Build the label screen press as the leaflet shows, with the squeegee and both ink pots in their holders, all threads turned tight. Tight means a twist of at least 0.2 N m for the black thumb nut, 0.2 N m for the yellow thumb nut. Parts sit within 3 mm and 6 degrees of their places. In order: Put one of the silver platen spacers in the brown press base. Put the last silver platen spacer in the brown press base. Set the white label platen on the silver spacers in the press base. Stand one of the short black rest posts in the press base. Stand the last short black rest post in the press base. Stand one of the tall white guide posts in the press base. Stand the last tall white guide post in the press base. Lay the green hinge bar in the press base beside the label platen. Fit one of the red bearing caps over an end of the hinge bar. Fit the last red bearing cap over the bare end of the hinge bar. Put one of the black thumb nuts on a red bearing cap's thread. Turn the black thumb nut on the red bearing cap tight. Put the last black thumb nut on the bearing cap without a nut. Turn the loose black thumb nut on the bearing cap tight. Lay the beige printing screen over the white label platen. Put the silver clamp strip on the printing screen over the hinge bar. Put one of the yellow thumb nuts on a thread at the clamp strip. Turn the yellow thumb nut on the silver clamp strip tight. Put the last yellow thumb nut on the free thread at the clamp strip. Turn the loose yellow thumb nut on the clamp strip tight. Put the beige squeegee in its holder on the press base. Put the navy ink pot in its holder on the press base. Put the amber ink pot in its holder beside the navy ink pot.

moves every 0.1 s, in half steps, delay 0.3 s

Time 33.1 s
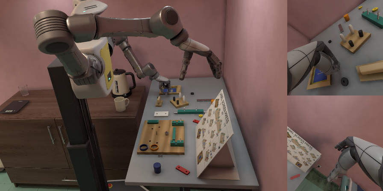C527 R536593457500600500600500496104t509490633i525612635m507613635r489613631e426537429 L517718679500600500400500495005t516464634i517432635m507453573r489456564e438611718

L476496380499550502500t500487496r500498499e540528489
L475496378499550502500t500487496e546530488
L474496379499550502500t500487496e554532484
L474494379499550502500t500487496e563532479
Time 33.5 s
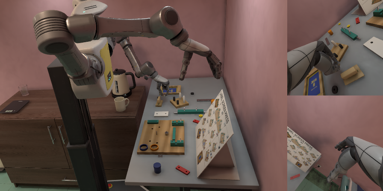C527 R536593456500600500600500496104t509490633i525612635m507613635r489613631e426537429 L513712657501600501404500527005t516464634i516432635m507452569r489455561e443609717

L474494379499550502500t500487496e574532472
L475494378498552499500t500487496e586532464
L476494380498552499500t500487496
L476494380499550502500t500487496
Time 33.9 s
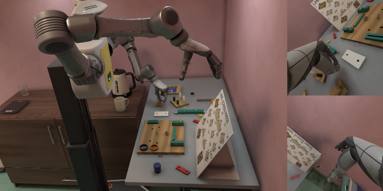C527 R536593457500600500600500496104t509490633i525612635m507613635r489613631e426537429 L507712631500600501420500560006t516464634i516432635m507452568r489453560e454617714

L474494379500550503500t500487496
L476494380499550502500t500487496
L476494380499550502500t500487496e616506406
L474494379500550500500t500487496e620498389
